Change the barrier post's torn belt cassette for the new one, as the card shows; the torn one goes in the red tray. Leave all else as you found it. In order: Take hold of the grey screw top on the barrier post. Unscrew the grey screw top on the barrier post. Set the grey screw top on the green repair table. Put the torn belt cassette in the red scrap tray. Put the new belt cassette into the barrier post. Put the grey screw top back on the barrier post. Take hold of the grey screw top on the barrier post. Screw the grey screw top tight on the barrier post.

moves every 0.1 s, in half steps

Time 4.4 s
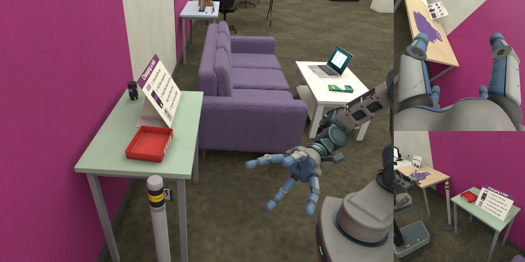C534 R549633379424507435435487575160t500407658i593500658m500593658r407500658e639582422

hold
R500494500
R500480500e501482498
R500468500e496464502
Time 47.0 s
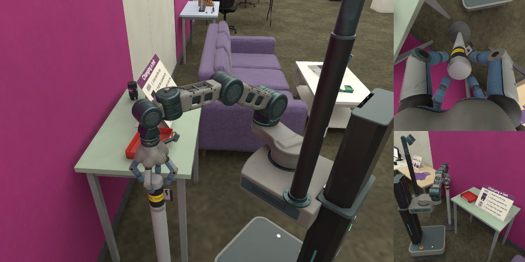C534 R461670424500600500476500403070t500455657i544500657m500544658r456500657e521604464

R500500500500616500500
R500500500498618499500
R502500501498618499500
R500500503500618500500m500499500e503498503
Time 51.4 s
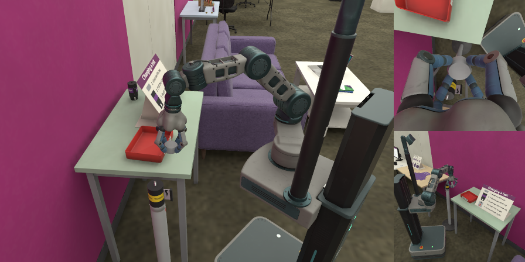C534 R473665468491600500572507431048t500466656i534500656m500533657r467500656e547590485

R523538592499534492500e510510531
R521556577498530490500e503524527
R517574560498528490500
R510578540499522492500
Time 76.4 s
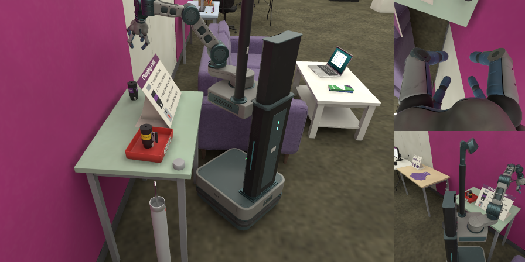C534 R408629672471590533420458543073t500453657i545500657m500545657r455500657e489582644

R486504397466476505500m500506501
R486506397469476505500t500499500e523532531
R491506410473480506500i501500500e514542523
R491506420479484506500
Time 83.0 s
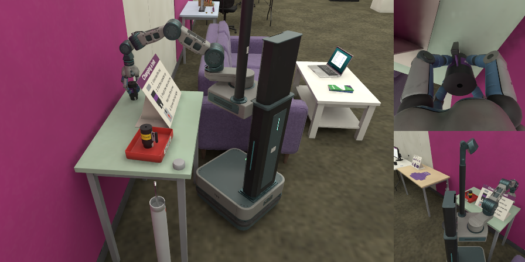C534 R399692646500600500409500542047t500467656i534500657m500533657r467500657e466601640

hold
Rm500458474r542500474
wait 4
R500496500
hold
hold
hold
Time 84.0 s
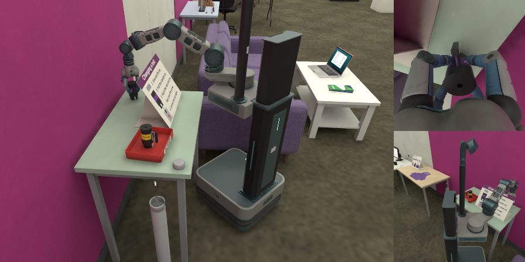C534 R399692646500600500409500542047t500467656i534500657m500533657r467500657e467601640

R502474501
R502448501
R503424503
R503412503
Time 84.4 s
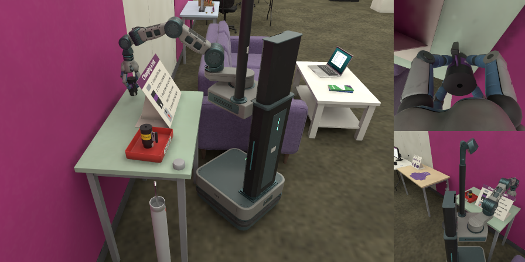C534 R399683646500600500409500542047t500467656i534500657m500533657r467500657e469598640

R503406503
R504404501
R506400500500498503500
R507396498499496507500
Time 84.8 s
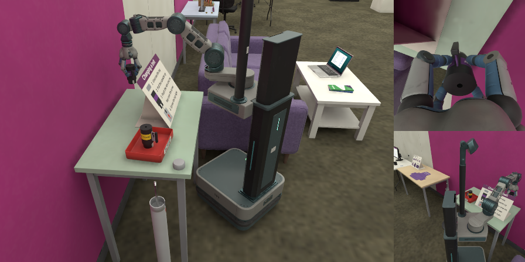C534 R400662647499600500409499541047t500467656i534500657m500533657r467500657e473593640

R508390497499494513500
R511390496500492516500
R514390493500490518500
R518390492500490521500
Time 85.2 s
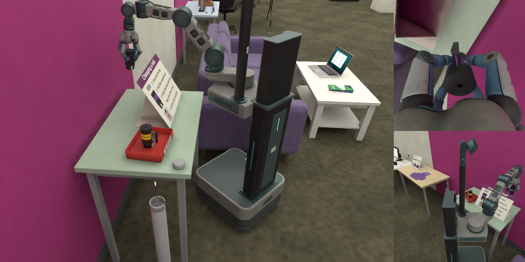C534 R402639646487599500407488536047t500467656i534500657m500533657r467500657e481584641

R525394487500488524500
R536400481500488524500
R554410472502488525500
R570426466502488525500
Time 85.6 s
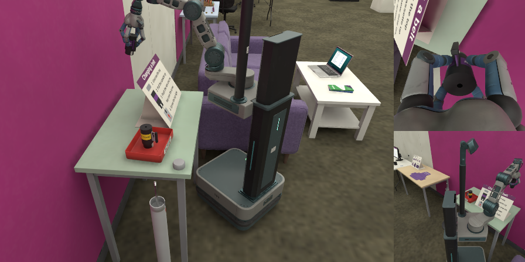C534 R408617642470595499408471528047t500467656i534500657m500533657r467500657e497574640

R588454458503488524500e639460451
R598480458503490521500e647478451
R603500455504492520500e647496457
R604510458504492517500e638514467
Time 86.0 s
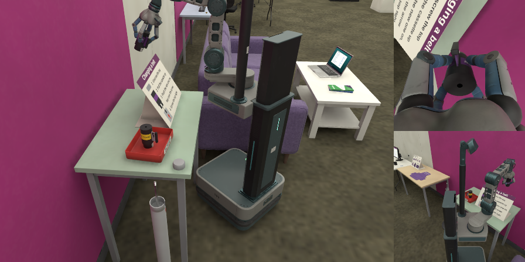C534 R428611633453588498413455520047t500467656i534500657m500533657r467500656e529569631

R598516461502494510500e617524473
R588518460502498504500e595530480
R573518466500500500500e573528484
R558516474
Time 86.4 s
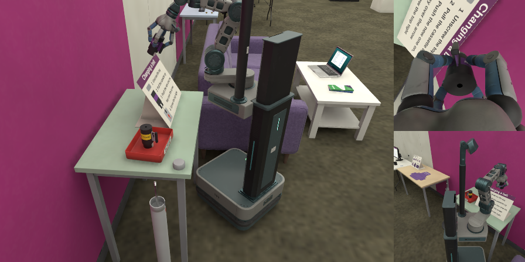C534 R446615625448585498416449517047t500467656i534500657m500533657r467500657e551575626

R533508487
hold
hold
hold
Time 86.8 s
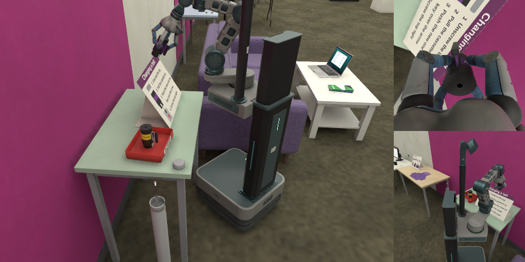C534 R450617623449586497415450518047t500467656i534500657m500533657r467500657e554577625

hold
Rt500527487i457500473m501458474 B497500497
B491500491
B484500484
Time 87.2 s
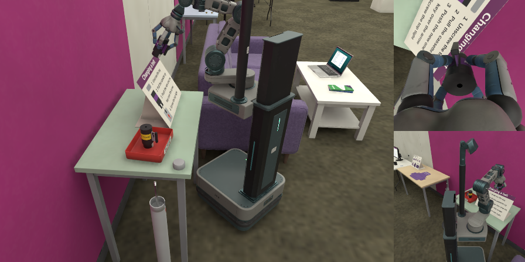C534 R451617623449586498415450519047t500467656i534500657m500533657r467500657e555577624

B477500478
B471501472
B466501466
R502498501 B460501462
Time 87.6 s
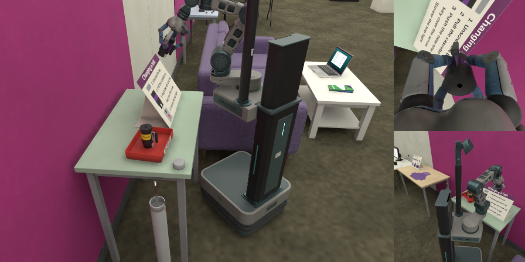C534 R460617624449586502417450526047t500467656i534500657m500533657r467500657e564577616

B455502457
B450502451
B445503448
B441503444
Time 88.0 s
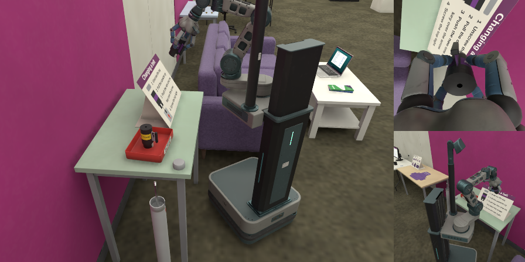C534 R476617623450586510422450538047t500467656i534500657m500533657r467500657e577577600

B438504440
B435504438
Rm501458473 B432504436
R501498498i457499473m501458473 B431504435
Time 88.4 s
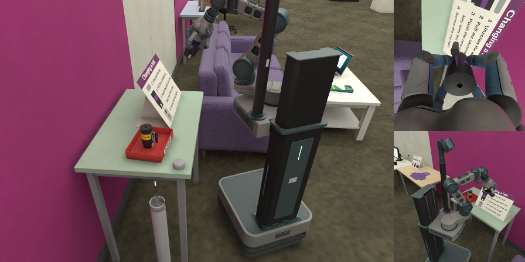C534 R496617619453586519431450552047t500467656i534500657m500533656r467500657e591577576

Ri457499473m501458473 B430505432
Ri457499473m501458474 B429505432
R500500500 B429505433
B430505434
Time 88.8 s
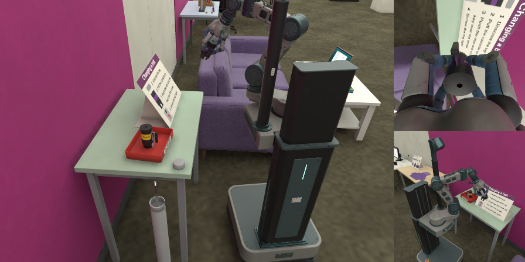C534 R517617610458586529443450566047t500467656i534500657m500533656r467500657e600577548

Ri457499473m501458473 B431505435
Ri457499473m501458473r542499474 B433504438
Ri457499473m501458474r542499475 B436504440
Ri457499473m501458474r542499475 B439504441
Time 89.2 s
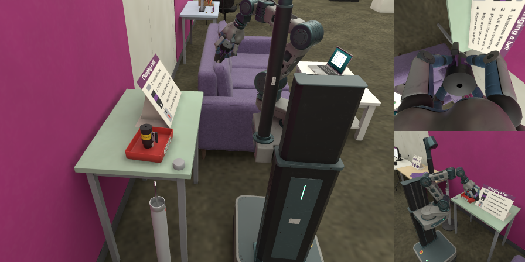C534 R534617597464586537458450575047t500467656i534500657m500533656r467500657e603577520

Ri457499473m501458474r542499475 B442504444
Ri457499473m501458473r542499474 B446503450
Ri457499473m501458473r542499474 B450503455
Ri457499473m501458474r542499475 B455502458
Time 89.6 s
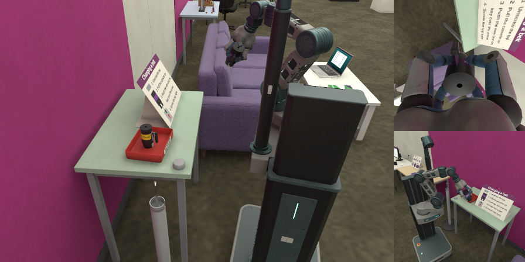C534 R546617584471586542471450581047t500467656i534500657m500533656r467500657e601577497

R500498500i457499473m501458474r542499475 B461502463
Rt500526488i457499473m501458474r542499475 B467502470
Ri457499473m501458474r542499475 B473501476
Ri457499473m501458474r542499475 B479501483
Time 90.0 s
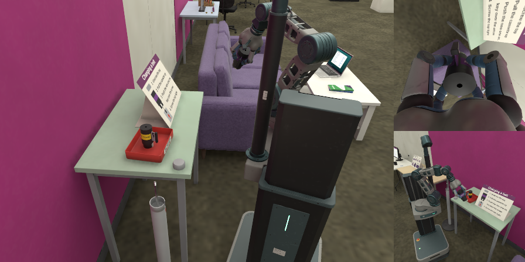C534 R552616575476586545480450584047t500467656i534500657m500533656r467500657e598577482

R497500500i457499473m501458474r542499475 B485501488
Ri457499473m501458474r542499475 B492501493
Ri457499473m501458474r542499475 B498501499
Ri457499473m502458474r542499475 B500501504
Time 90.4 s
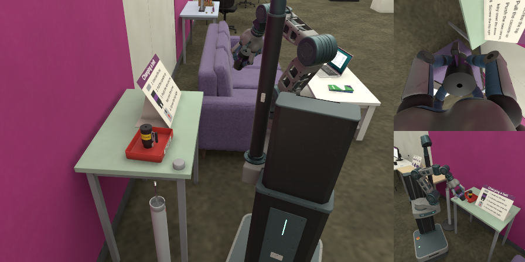C534 R552617572477586546481450584047t500467656i534500657m500533656r467500657e597577478

Ri457499473m502458474r542499475 B500501510
Ri457499473m502458474r542499475 B501501518
Ri457499473m502458474r542499475 B501501525
Ri457499473m502458474r542499475 B500501531
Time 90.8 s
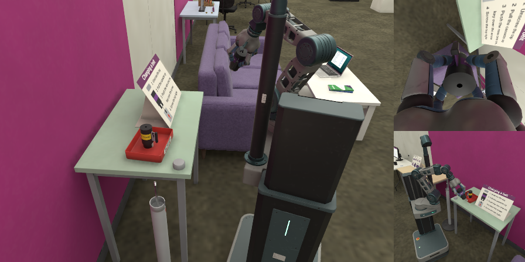C534 R546617570474586544477450583047t500467656i534500657m500533656r467500657e596577479

Ri457499473m502458474r542499475 B500501538
Ri457499473m502458474r542499475 B500501546
Ri457499473m502458474r542499475 B500501551
R498498499i457499473m502458474r542499475 B499501556
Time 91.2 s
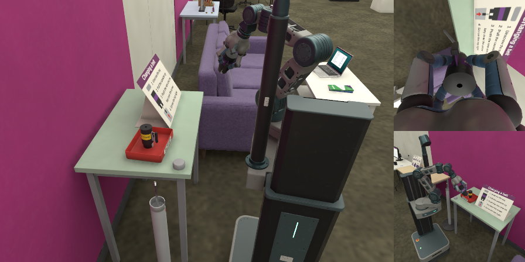C534 R532617562469586540466450580047t500467656i534500657m500533656r467500657e593577478

Ri457499473m502458474r542499475 B499501561
Ri457499473m502458474r542499475 B500501566
Ri457499473m502458474r542499475 B500501570
Ri457499473m502458474r542499475 B499501572
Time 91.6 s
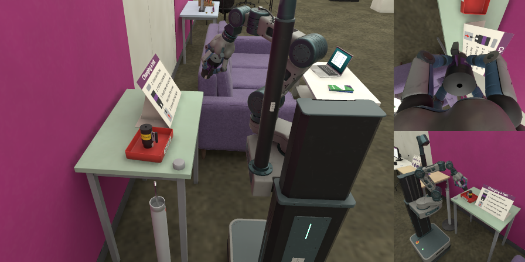C534 R512617547461586533450450571047t500467656i534500657m500533656r467500657e589577477

R501498498500498500500i457499473m502458474r542499475 B499501576
Ri457499473m502458474r542499475 B499501579
Ri457499473m502458474r542499475 B499501581
Ri457499473m502458473r542499474 B499501582
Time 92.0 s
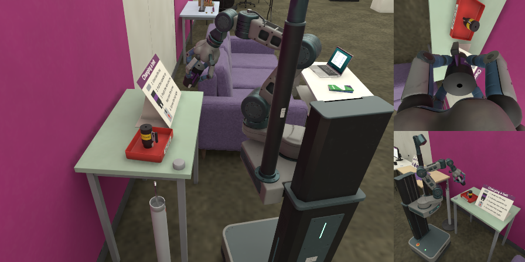C534 R493617524454586523434450557047t500467656i534500657m500533656r467500657e584577475

R500498497i457499473m502458473r542499474 B499501583
Ri457499473m502458474r542499475 B499501583
Ri457499473m502458474r542499475 B499501583
Ri457499473m502458474r542499475 B499501582
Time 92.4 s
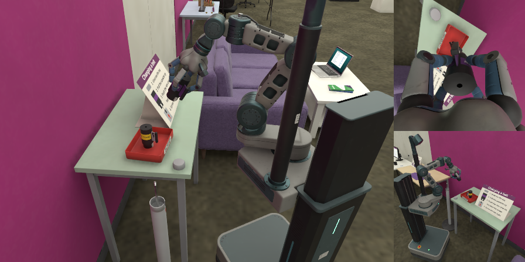C534 R479617494450586510422450538047t500467656i534500657m500533656r467500657e580577471

Ri457499473m502458473r542499474 B499501579
Ri457499473m502458473r542499474 B499502577
Ri457499473m502458473r542499474 B499502574
Ri457499473m502458474r542498474 B499502571
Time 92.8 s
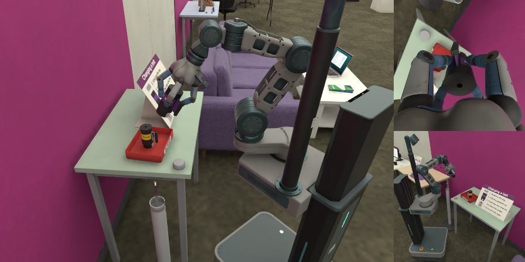C534 R474617465449586498415450518047t500467656i534500657m500533656r467500657e578577466

Ri457498472m502458473r542498474 B498502566
Ri457498472m502458473r542498474 B498502562
R502498501i457498473m502458473r542498474 B499502557
Ri457498473m502458473r542498474 B499502552
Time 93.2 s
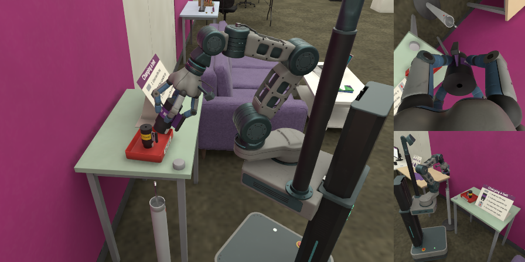C534 R475616441450586488413450502047t500467656i533500657m500533656r467500657e576577462

R500500503i457498473m502458473r542498474 B499502545
Ri457498473m502458473r542498474 B499502539
Ri457498473m502458473r542498474 B498502533
Ri457498473m502458473r542498474 B498502526
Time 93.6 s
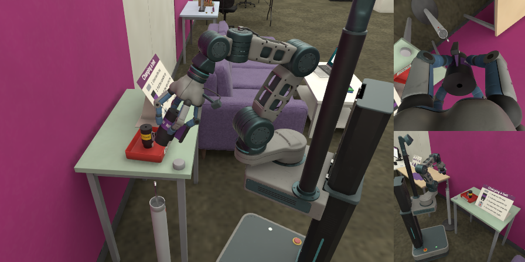C534 R478617427452586482414450491047t500467656i533500657m500533656r467500657e576577460

R502498501i457498473m502458473r542498474 B498502521
Ri457498473m502458473r542498474 B498502513
R499498504500502500500i457498473m502458473r542498474 B498502506
Ri457498472m502458473r542498474
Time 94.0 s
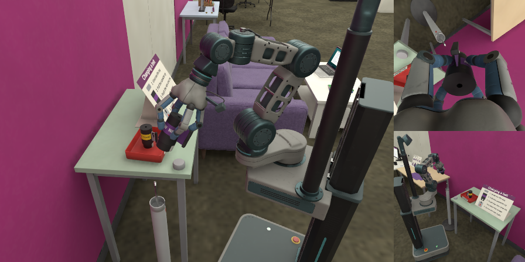C534 R479617422453586480414450488047t500467656i533500657m500533656r467500657e576577459

R500498500i457498472m502458473r542498474
Ri457498472m502458473r542498474
Ri457498472m502458473r542498474
Ri457498472m502458473r542498474
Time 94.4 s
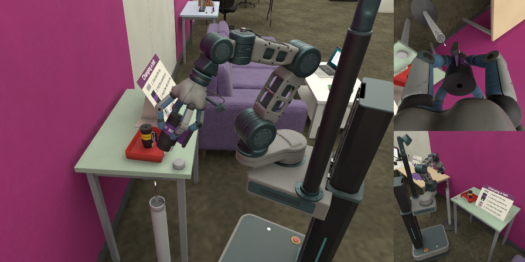C534 R479617421453586480414450488047t500467656i533500656m500533656r467500657e576577458

Ri457498472m502458473r542498474
Ri457498472m502458473r542498474
Ri457498472m502458473r542498474
Ri457498472m502458473r542498474
Ri457498472m502458473r542498474
R496506502501498498500i457498472m502458473r542498474 B500500500
R479526503508494491500i456498472m502458473r542498474
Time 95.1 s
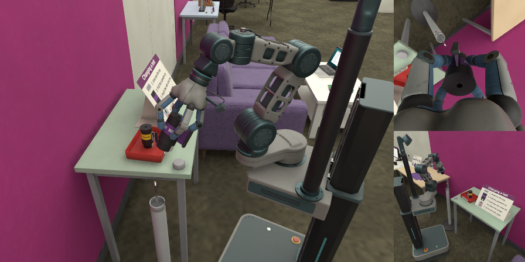C534 R479617421453586480414450487047t500467656i533500656m500533656r467500657e576577458

R463546505515488483500i456498472m502458473r542498474
R455556506518482476500i456498472m502458473r542498474
R457556507519478472500i456498472m502458473r542498474
R459556507519476472500i456498472m502458473r542498474
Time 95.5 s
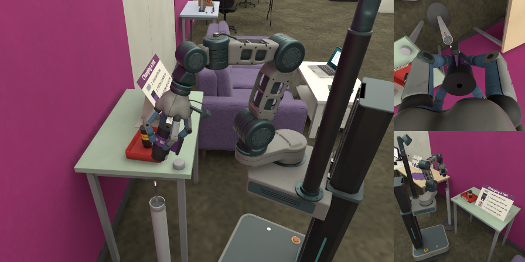C534 R471628423470595487410468471047t500467656i533500657m500533656r467500657e559570454

R462560504519476472500i456498472m502458473r542498474
R465564504518476471500i456498472m502458473r542498474
R468566503515478471500i456498472m502458473r542498474
R473564503511484478500i456498472m502458473r542498474
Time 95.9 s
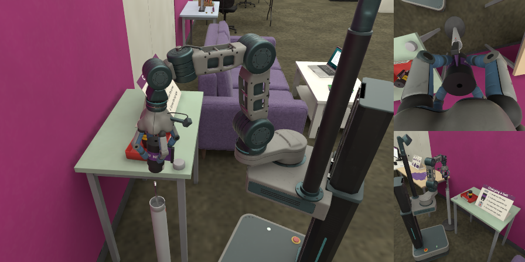C534 R464642424494600497412493452047t500467656i533500657m500533656r467500657e536570448

R482560503506490487500i456498472m502458473r542498474
R490548502i456498472m502458473r542498474
R496532502500498500500i456498472m502458473r542498474
R500514500i456498472m502458473r542498474
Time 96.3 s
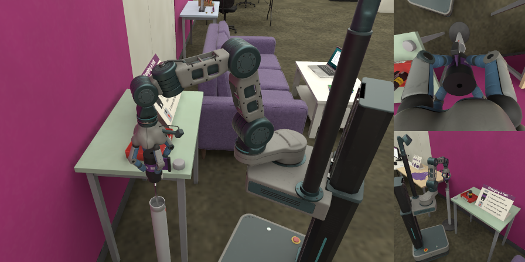C534 R461653424500600500415500448047t500467656i533500657m500533656r467500657e528571446

Ri456498472m502458473r542498474
Ri456498472m502458473r542498474
R502498501i456498472m502458473r542498474
Ri456498472m502458473r542498474
Ri456498472m502458473r542498474
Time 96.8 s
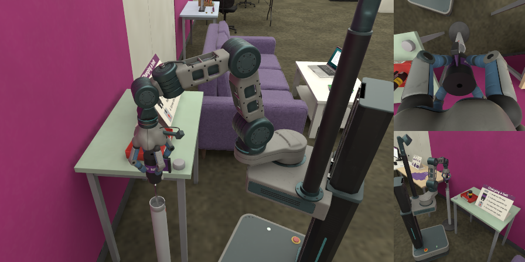C534 R461654424500600500415500448047t500467656i533500657m500533656r467500657e528571446

Ri456498472m502458473r542498474
Ri456498472m502458473r542498474
R500500500i456498472m502458473r542498474
R500504500i456498472m502458473r542498474
R502506501i456498472m502458473r542498474
R502508501i456498472m502458473r542498474
